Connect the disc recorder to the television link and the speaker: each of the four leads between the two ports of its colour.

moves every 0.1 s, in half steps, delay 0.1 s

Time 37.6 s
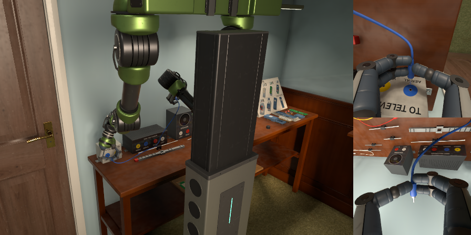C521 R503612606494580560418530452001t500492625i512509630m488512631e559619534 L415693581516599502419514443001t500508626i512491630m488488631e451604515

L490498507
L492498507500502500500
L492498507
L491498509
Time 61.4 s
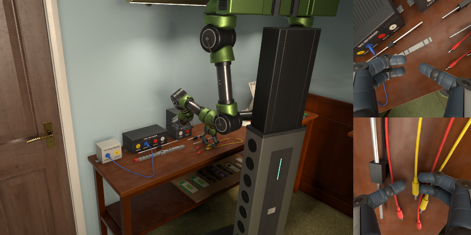C521 R557702649496600502579504439021t500481630i512518631m488518630e648619603 L509663625475591533597526503020t500519630i512482630m488481631e562616541

Rm500499502
hold
R500498500m500500502
hold
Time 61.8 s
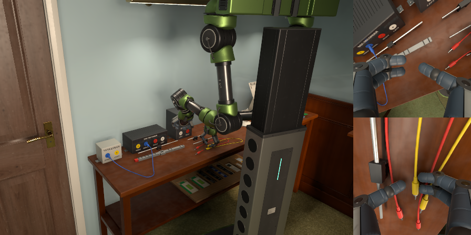C521 R557702649496600502579504439020t500481630i512518631m488518630e648619603 L509663625475591533597526503020t500519630i512482630m488481631e562616541

hold
Rt500505500i500495500m500495500
hold
Rt500505500i500494500m500494500
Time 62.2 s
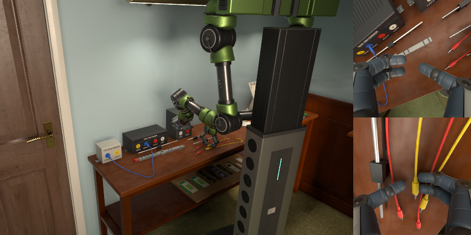C521 R557702649496600502579504439019t500482630i512517631m488518631e648619603 L509663625475591533597526503020t500519630i512482630m488481631e562616541

Rt500505500i500494500m500495500
Rt500505500i500494500m500495500
Rt500505500i500494500m500495500
Rt500501499i500499499m500499499
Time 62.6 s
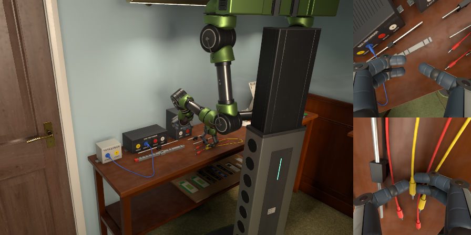C521 R557702649496600502579504439007t500488630i512511631m488513631e648619603 L509663625475591533597526503020t500519630i512482630m488481631e562616541

R501500498t500505497i500496497m500496498
hold
R501502498i500496498
hold
